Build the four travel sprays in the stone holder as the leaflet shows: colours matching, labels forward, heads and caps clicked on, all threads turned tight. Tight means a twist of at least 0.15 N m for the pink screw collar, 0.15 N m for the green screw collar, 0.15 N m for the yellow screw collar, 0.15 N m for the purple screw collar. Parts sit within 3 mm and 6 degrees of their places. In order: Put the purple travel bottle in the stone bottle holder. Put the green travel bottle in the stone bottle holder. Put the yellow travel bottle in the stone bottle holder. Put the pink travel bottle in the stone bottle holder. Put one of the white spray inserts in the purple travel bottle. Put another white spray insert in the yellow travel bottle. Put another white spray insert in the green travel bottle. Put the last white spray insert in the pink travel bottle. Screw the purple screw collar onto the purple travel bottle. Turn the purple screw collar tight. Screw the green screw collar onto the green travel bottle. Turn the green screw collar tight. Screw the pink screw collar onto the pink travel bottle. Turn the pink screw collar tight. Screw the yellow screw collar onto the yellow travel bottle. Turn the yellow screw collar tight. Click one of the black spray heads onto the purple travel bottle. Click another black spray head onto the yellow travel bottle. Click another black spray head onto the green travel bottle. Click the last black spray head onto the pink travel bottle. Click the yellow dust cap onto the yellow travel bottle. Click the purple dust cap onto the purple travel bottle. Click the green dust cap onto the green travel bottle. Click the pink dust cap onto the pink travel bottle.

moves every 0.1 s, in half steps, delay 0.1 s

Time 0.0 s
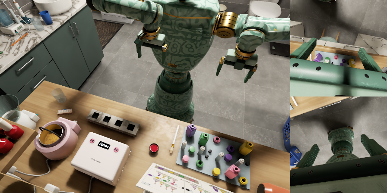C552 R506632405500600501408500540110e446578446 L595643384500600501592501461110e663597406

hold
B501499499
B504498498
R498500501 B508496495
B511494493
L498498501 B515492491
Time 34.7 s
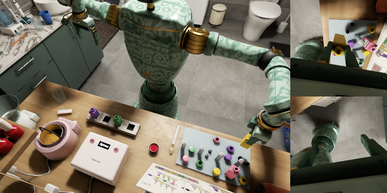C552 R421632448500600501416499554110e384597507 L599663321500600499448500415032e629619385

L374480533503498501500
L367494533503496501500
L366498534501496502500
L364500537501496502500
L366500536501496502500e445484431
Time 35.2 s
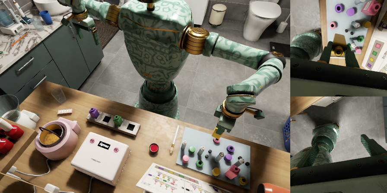C552 R421632448500600501416499554110e384597507 L569658328501600500450500413032e623616375

L366500536501494502500e433478427
L366500536501494502500e422474426
L366500536501494502500
L364498537501492502500
L365498538501492502500
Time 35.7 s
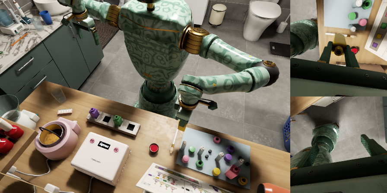C552 R421632448500600501416499554110e384597506 L534658338501600500455500411032e603611356

L367498538501494504500
L367500538499494504500
L367500538499494503500
L367500538501494502500
L367498538501494502500
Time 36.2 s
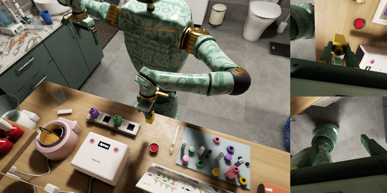C552 R421632448500600501416499554110e384597506 L495658348501600500461501408032e563604343

L367500538499496503500
L367500538499496503500
L367500538
L373502536499496503500
L390514531
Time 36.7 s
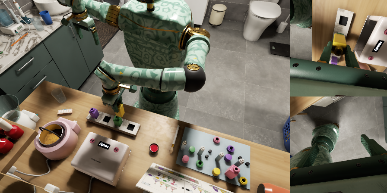C552 R421632448500600501416499554110e384597506 L460658358501600501464501407032e528602349

L413530525
L444556516
L471574508
L489566504
L496546501
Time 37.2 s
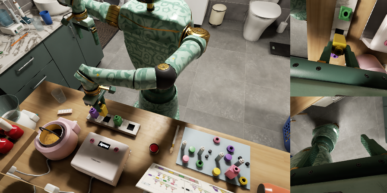C552 R421632448500600501416499554110e384597507 L443671362501600500466500406032e515612355

L499522503
L501506502
hold
hold
L506504498
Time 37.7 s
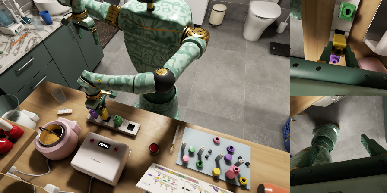C552 R421632448500600501416500554110e384597507 L443675363500600500465500406032e515614355

L511510496
L511514496
L508514497
L502514499
L501514502
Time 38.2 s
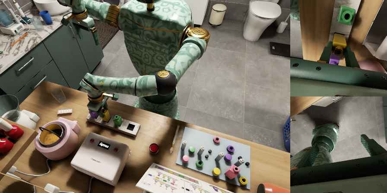C552 R421632448500600501416500554110e384597507 L445679362500600500465500406032e516616354

L501518502
L502520499
L500518500
L500514500
L501510502
